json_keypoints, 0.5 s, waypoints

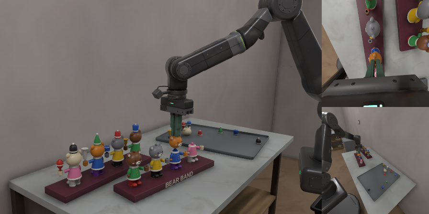R 585 231 154, 0 0 -100, 93 -37 0, 5. Base. Camera 254 1192 458, 37 -91 -21, -93 -38 2
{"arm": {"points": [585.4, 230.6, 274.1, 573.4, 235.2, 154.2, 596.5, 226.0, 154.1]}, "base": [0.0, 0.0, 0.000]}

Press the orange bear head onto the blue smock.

{"arm": {"points": [584.9, 229.7, 263.5, 575.2, 233.4, 143.6, 593.8, 226.0, 143.5]}, "base": [-0.1, -0.1, 0.000]}
